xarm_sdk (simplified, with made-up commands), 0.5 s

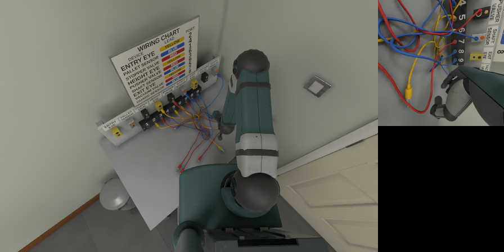R 530 -51 69, 39 -55 -74, 76 65 -8, 13, tips 17 27 106, 17 67 107, 7 44 74. Camera 5 172 941, 47 -1 -88, -2 -100 0
arm.set_servo_cartesian([530.3, -50.6, 69.0, -173.6, 42.1, 135.0])
arm.set_gripper_position(116)
arm.move_thumb(17.1, 27.3, 106.2)
arm.move_index(17.4, 67.1, 107.3)
arm.move_middle(6.5, 43.7, 73.8)

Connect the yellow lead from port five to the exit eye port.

arm.set_servo_cartesian([505.0, -43.9, 43.2, -183.9, 38.8, 122.5])
arm.set_gripper_position(117)
arm.move_thumb(16.9, 26.5, 106.3)
arm.move_index(17.6, 67.3, 107.1)
arm.move_middle(6.5, 43.7, 73.5)
